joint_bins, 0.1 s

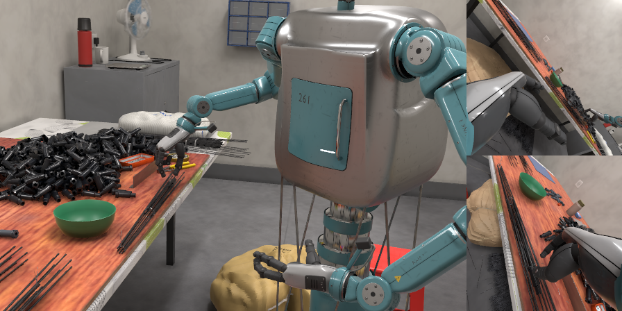R joints -48 35 38 117 57 -41 -9, 254 -497 60, 0 0 -100, 100 -9 0, 13, tips 15 27 124, 15 67 126, 7 43 74. L joints 19 47 -67 81 2 48 126, 318 112 61, -28 -96 8, -94 29 17, 96, tips 15 12 123, 21 -106 124, 4 -106 125. Torso joints 278. Camera 1037 902 553, -57 -78 -26, -81 58 4

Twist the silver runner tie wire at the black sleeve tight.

134 119 128 133 111 121 145 25 128 131 128 128 124 128 128 128 128 128 128 128 128 128 128 128 255 128 128 128 128 128 128 128 128 128 128
